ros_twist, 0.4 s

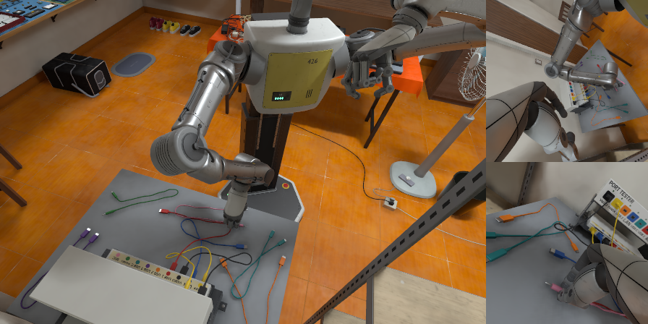R 416 -253 17, 2 -1 -100, 85 -53 2, 0, tips 16 38 135, 18 58 136, 7 47 80, -11 43 71. L 442 30 567, 50 0 -86, 13 99 8, 16, tips 16 -28 122, 17 -74 124, 7 -47 80, -11 -43 71. Base. Camera 879 -369 923, -63 17 -76, 21 98 4

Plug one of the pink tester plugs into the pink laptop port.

right_twist: {linear: {x: 0.000, y: -0.003, z: 0.041}, angular: {x: 0.00, y: 0.00, z: 0.00}}
right_gripper: {position: 0.000}
right_thumb: {thumb_x: 0.000, thumb_y: 0.005, thumb_z: -0.002}
right_index: {index_x: 0.000, index_y: -0.004, index_z: -0.002}
right_middle: {middle_x: 0.000, middle_y: 0.000, middle_z: -0.008}
right_ring: {ring_x: 0.000, ring_y: 0.003, ring_z: -0.012}
left_twist: {linear: {x: 0.001, y: -0.001, z: 0.000}, angular: {x: 0.00, y: 0.00, z: 0.00}}
left_gripper: {position: 0.016}
left_thumb: {thumb_x: 0.000, thumb_y: 0.000, thumb_z: 0.000}
left_index: {index_x: 0.000, index_y: 0.000, index_z: 0.000}
left_middle: {middle_x: 0.000, middle_y: 0.000, middle_z: 0.000}
left_ring: {ring_x: 0.000, ring_y: 0.000, ring_z: 0.000}
cmd_vel: {linear: {x: 0.000, y: 0.000}, angular: {z: 0.000}}
